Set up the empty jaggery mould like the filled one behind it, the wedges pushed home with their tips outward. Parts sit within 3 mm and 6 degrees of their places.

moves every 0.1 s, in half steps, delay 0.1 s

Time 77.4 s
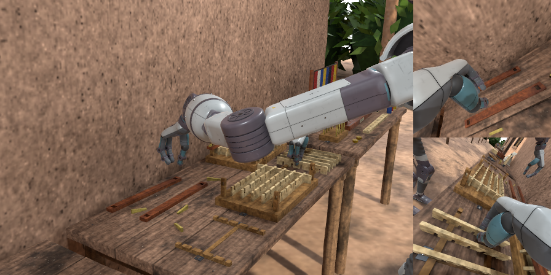C517 R609682733500600500437500422000t522545653i525568655m509554591e721593722 L475647646499600500583501445022t521463653i530421655m506421654e530584520

Rm500500496
Rm500500496
Rm500500496
R500492500m500500496
R499480497
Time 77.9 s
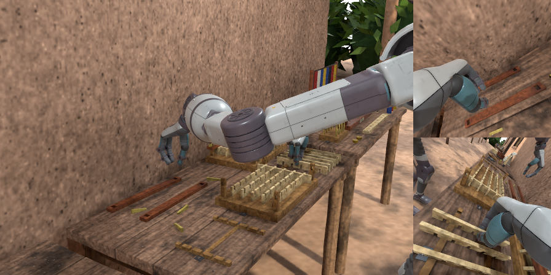C517 R609682733500600500437500423000t522546652i525568655m509553585e721593722 L475647646499600500583501445022t521463653i530421655m506421654e530584520

R495466492m500500496e505480508
R489456483
R482444472
R477432464m500502498
R470418455
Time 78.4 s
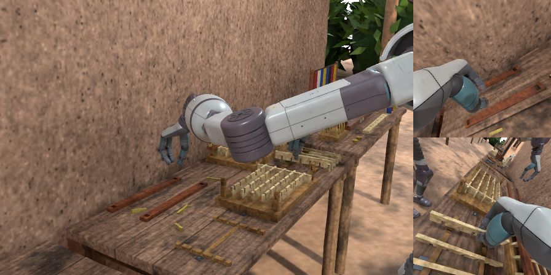C517 R606671729500600501437501422000t522546652i525568655m509554580e723589723 L475647646499600500583501445022t521463653i530421655m506421654e529584520

R466410447
R459416436497502501500
R449432424495502502500e475492506
R442458413493502502500e463506503
R439482410493504502500
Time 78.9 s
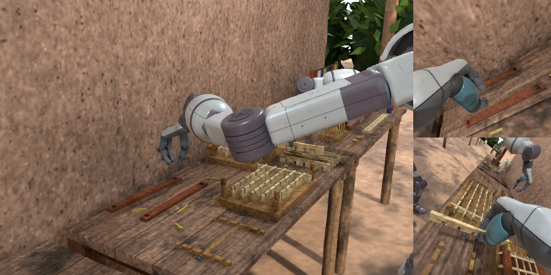C517 R595652713499600499436499423000t522546652i525568655m509556579e720585725 L475647646499600500583501445022t521463653i530421655m506421654e530584520

R443508411493504502500
R441520415
R448528421
R456538429497500501500
R464538442e462528486
